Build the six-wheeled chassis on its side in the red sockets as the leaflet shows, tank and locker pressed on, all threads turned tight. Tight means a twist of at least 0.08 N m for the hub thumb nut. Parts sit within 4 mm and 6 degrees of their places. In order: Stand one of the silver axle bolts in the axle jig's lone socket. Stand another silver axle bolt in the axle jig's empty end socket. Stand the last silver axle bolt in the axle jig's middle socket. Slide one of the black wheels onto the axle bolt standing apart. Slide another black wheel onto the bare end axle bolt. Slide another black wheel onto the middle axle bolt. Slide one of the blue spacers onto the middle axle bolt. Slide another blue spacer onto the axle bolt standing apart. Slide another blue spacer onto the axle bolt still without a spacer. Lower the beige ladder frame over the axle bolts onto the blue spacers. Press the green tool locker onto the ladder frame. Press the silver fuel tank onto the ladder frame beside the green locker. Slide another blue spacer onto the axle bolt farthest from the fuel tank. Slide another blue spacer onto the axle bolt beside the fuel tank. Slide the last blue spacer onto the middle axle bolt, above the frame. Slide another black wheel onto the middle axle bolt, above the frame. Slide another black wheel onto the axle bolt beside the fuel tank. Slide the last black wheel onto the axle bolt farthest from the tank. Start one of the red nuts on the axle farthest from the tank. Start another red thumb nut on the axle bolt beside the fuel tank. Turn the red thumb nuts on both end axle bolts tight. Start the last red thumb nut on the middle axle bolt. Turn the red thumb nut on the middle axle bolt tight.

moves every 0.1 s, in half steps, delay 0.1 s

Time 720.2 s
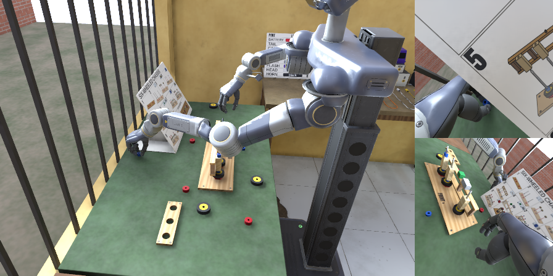C532 R531660570500600500413500451034t515522624i524571625m506572626r490541566l478539560e619602625 L433683514495600502593505464009t515466624i524443626m506441625r490460562l479461556e520629453

L502392498
L502380498e479450490
L502380498t501494499e481444494
L502378496t501495499r500500499l500500499e482440500
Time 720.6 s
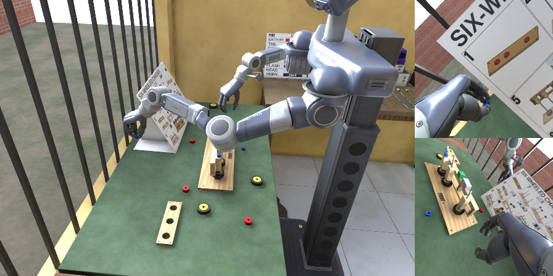C532 R531661570500600500413500451034t515522624i524571625m506572626r490541566l478539560e619602625 L433660514494600502593506464009t515466624i524444626m506441625r490459561l479460555e517622450

L502378498
L504380498
L508384501
L518394502500502498500
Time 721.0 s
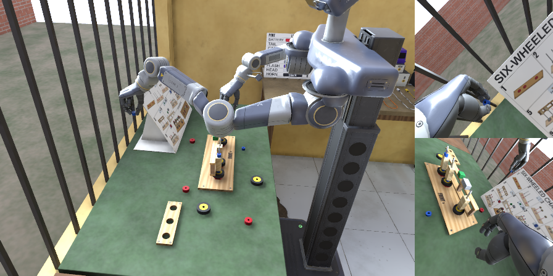C532 R531660570500600500413500451034t515522624i524571625m506572626r490541566l478539560e619602625 L433633514495600502593506464009t515466625i524444626m506441625r490459560l479460554e514608450

L532410503500504498500
L549428509500508500500e499470488
L567446513500510500500
L585466515500514500500
